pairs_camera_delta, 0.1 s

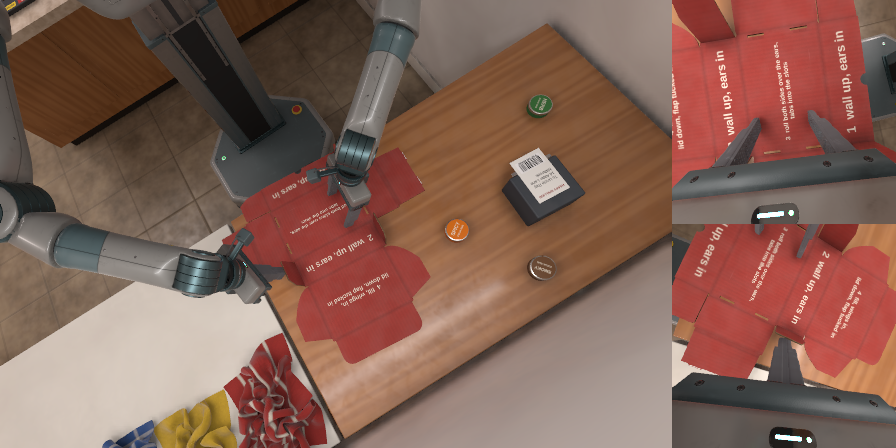R -137 118 885, 41 12 90, 66 65 -38, 0. L 12 -44 960, -11 39 92, -44 -85 30, 88. Base. Camera 922, -16 -26 -95

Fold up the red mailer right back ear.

R: position x=+45 y=-19 z=+6 rotation rx=-1.0 ry=-1.6 rz=+0.6 | L: position x=+2 y=+2 z=+12 rotation rx=+0.3 ry=-0.1 rz=+0.2 grip=+1 | base forward=+0 left=+0 turn_left=+0.0
